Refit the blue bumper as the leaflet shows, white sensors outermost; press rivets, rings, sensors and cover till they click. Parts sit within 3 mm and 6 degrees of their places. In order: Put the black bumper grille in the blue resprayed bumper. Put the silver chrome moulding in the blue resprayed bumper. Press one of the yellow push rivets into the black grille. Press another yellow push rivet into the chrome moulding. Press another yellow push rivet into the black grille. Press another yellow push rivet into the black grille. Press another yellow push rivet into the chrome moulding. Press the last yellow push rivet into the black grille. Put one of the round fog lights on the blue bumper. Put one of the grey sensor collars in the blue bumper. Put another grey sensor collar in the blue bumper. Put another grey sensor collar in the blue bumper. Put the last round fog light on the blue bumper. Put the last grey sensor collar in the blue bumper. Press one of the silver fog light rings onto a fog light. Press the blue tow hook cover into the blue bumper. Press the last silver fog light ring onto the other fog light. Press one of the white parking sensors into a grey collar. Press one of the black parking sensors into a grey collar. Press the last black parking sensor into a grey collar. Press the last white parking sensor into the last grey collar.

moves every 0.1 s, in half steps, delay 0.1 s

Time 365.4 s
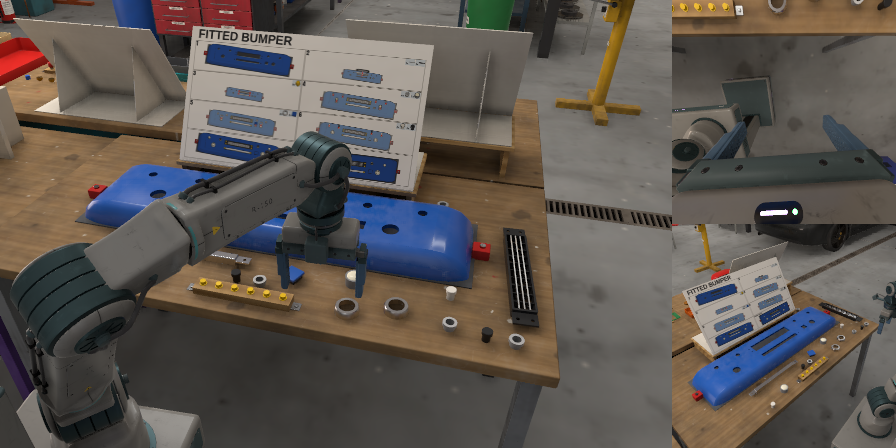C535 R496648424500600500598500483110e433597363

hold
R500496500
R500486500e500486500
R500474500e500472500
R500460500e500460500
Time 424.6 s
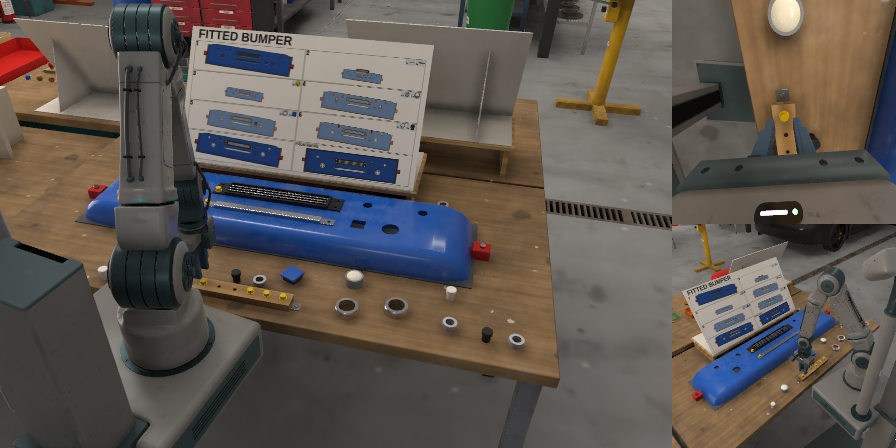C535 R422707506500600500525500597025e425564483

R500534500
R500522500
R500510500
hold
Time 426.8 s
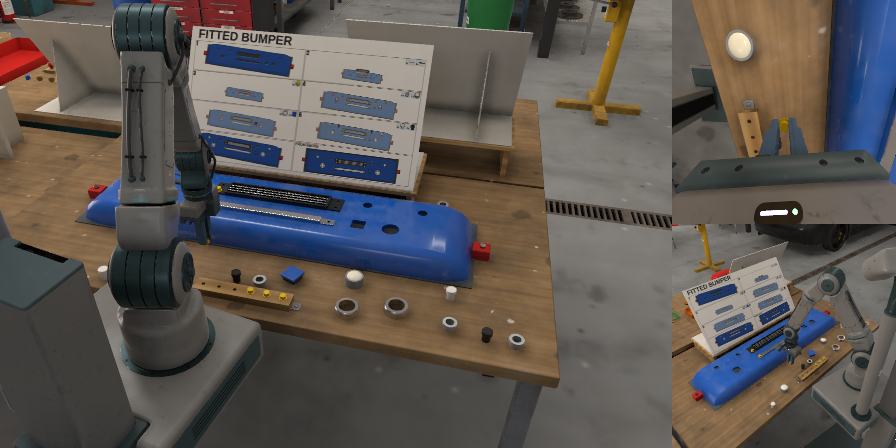C535 R422697528499600500525500597012e425563482

R499478607
R498480609
R498482609
R500484610
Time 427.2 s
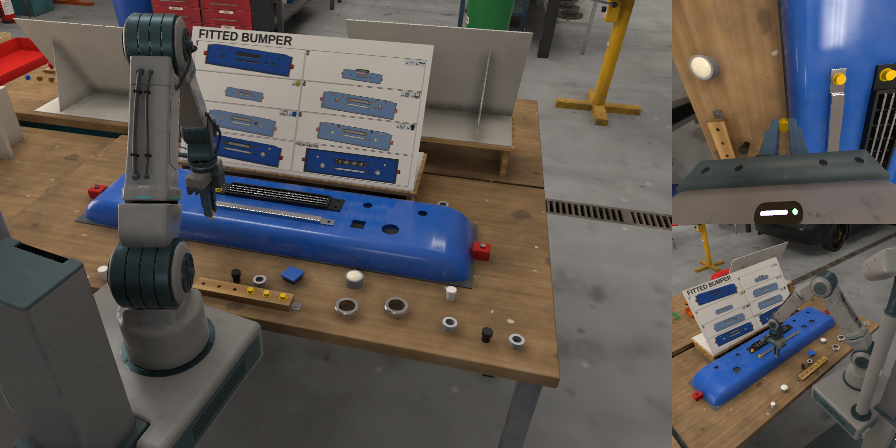C535 R422693551499600500525501597012e426569490

R500486610
R500488610e491554552
R499490607
R498494605
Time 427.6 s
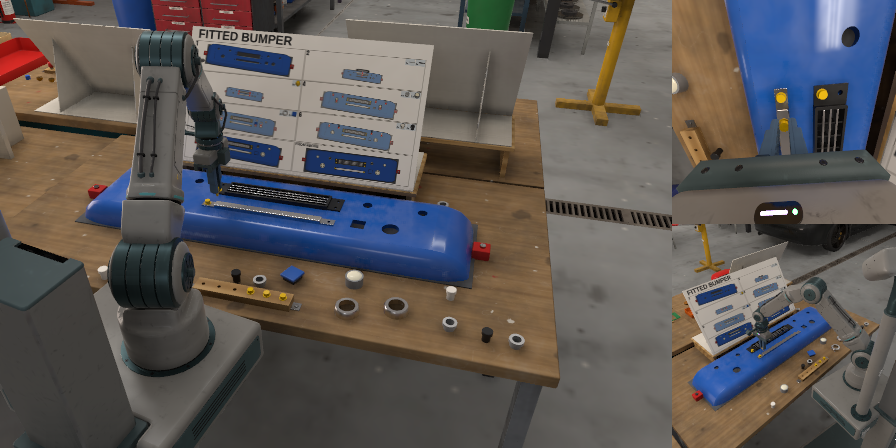C535 R422690574499600499526501597012e426579501

R499500596
R498508584
R499516564
R500524541
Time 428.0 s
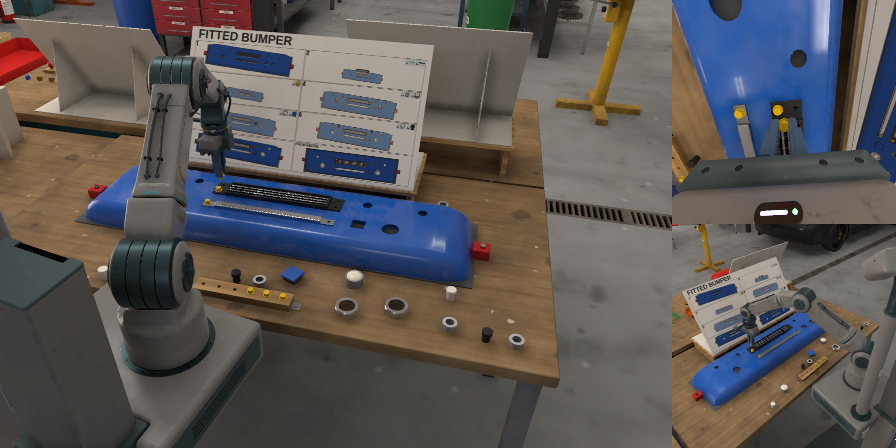C535 R422690593499600499526501597012e425594512

R501522519
R501516507
R500508500
hold
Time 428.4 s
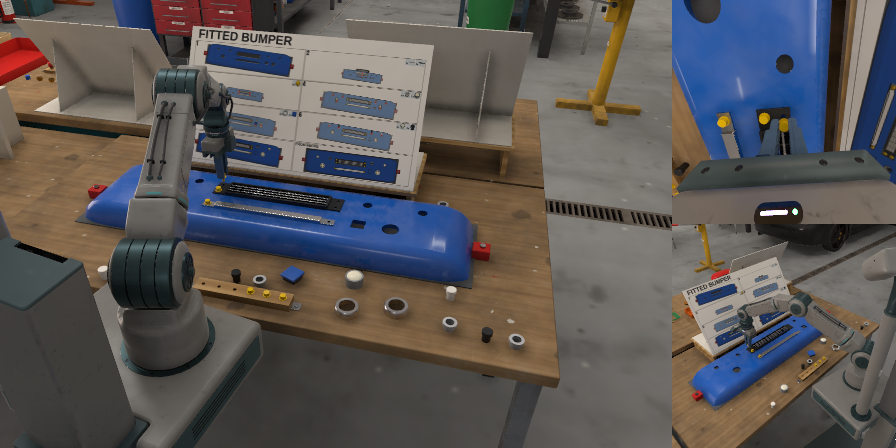C535 R422694597499600500526500597012e425601516

hold
R500500500
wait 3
R500502500
R500506500499500497500
R500508500
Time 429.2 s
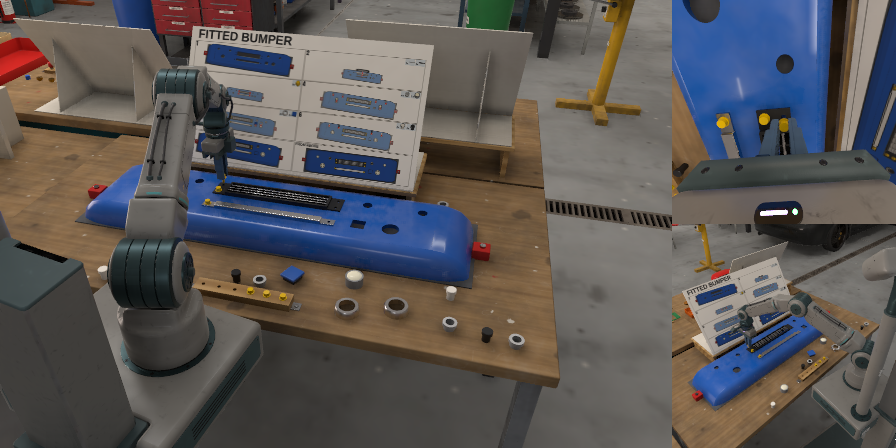C535 R422695597499600500526500597012e425602516

R498510499
R500510500
R500512500
R500512500
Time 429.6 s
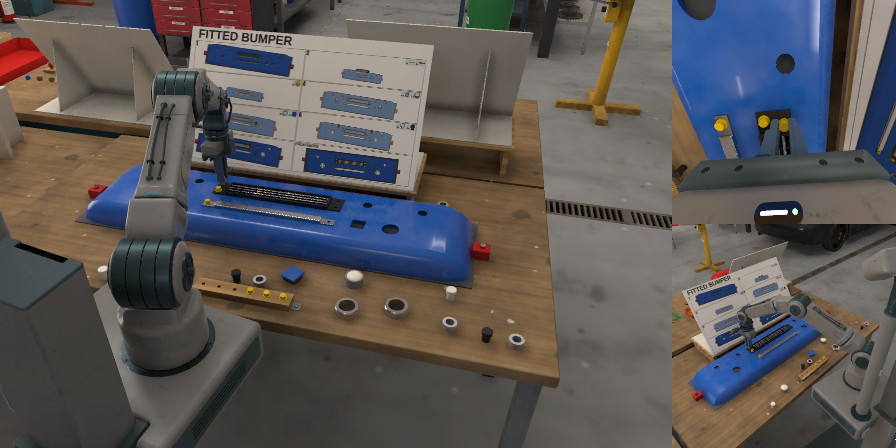C535 R422697597500600500526500597012e424603517

R500512500
R502512501
R503512499
R501512498
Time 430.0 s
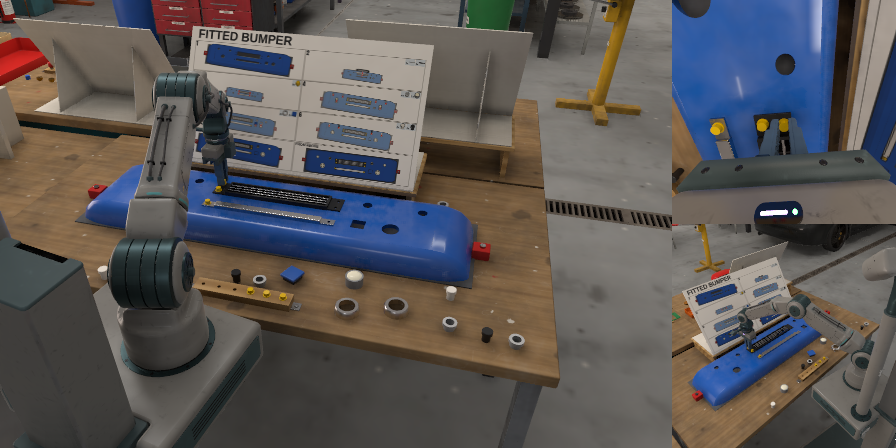C535 R422699597500600500526500597012e424604517

R501512498
R501516498
R501522498
R501526498
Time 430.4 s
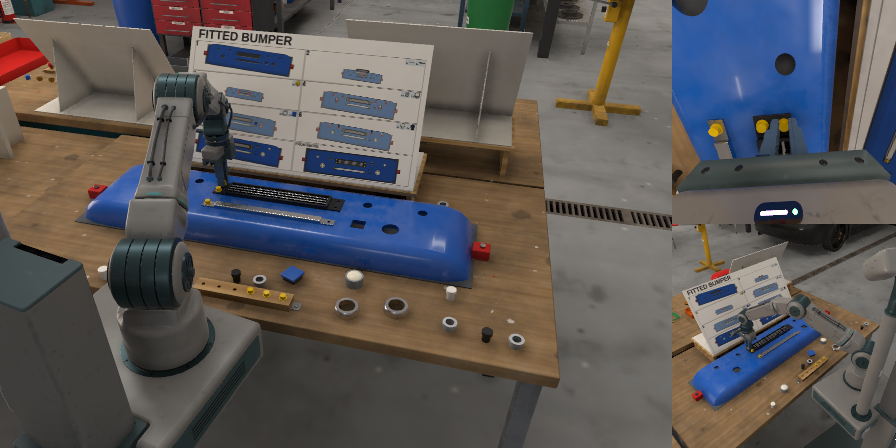C535 R422700597500600500526500597012e424605517

R503528499
R501502503500500500500
R502502501
hold
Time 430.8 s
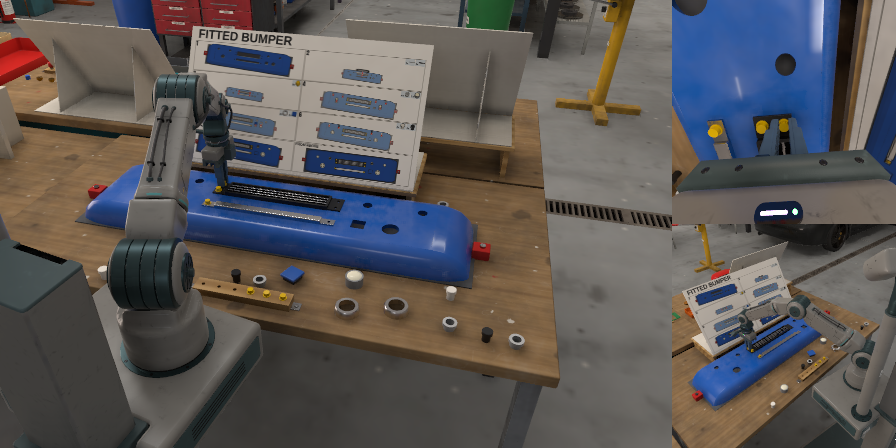C535 R422700597500600500526500597012e424605517

hold
hold
hold
R502502501500500500510
R503502499500500500507
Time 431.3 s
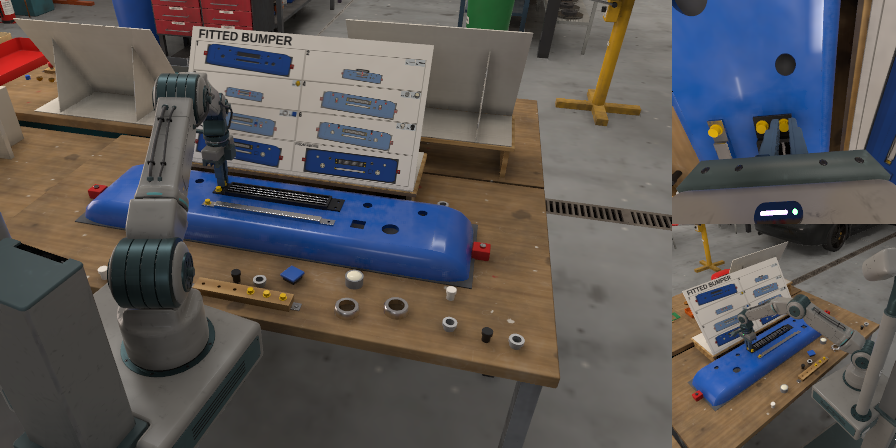C535 R422700597500600500526500597012e424604517

hold
R501490498
R499478497
R505474480
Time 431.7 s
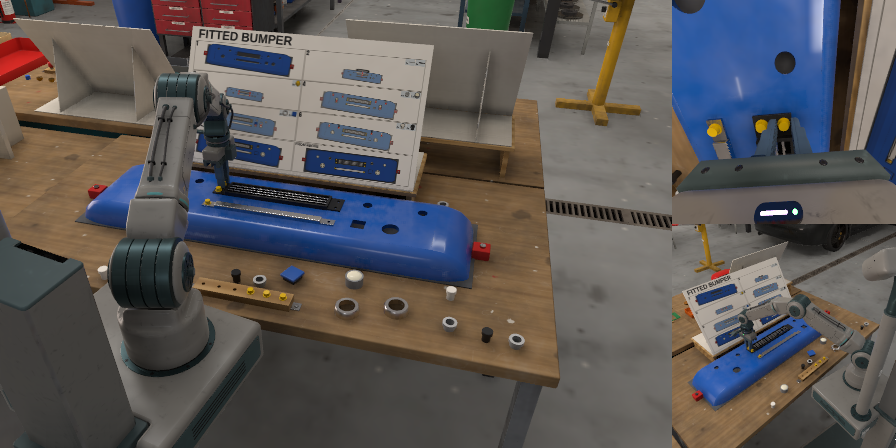C535 R422700597500600500526500597019e425604517

R514478455
R523484426
R530490407
R532494394
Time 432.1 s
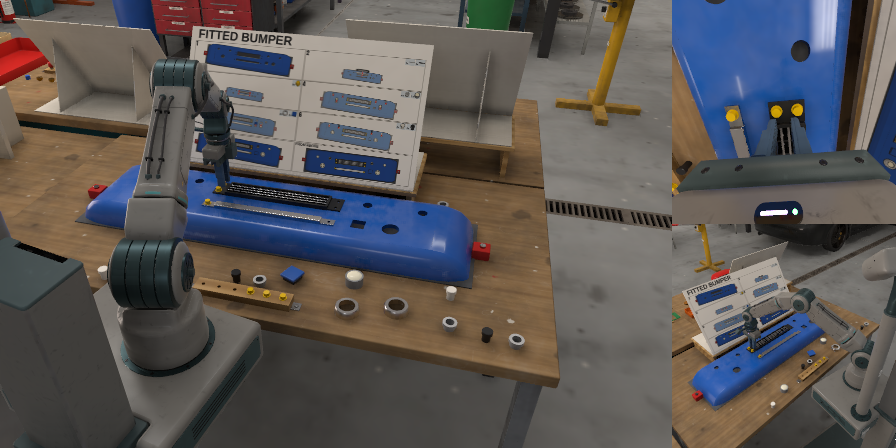C535 R424696591500600501526499597019e426594512

R531498391
R534500391
R534502391497500501500
R534504391
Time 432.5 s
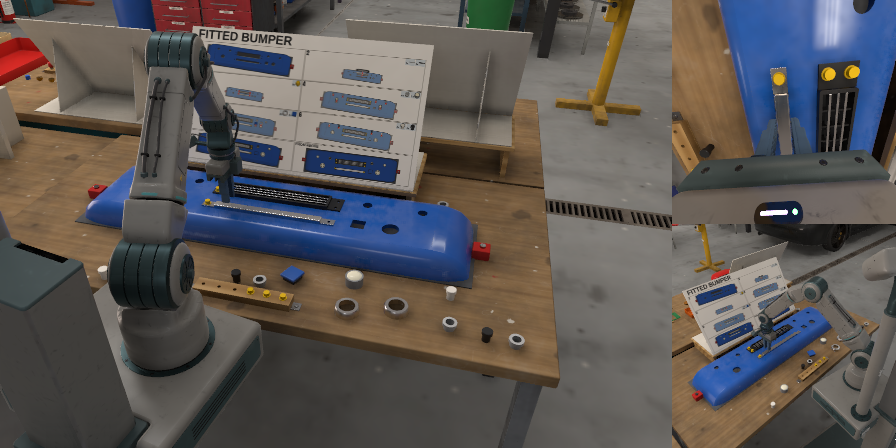C535 R431695566500600501526499597019e430578500

R534504391
R534506391
R534506391
R533508392
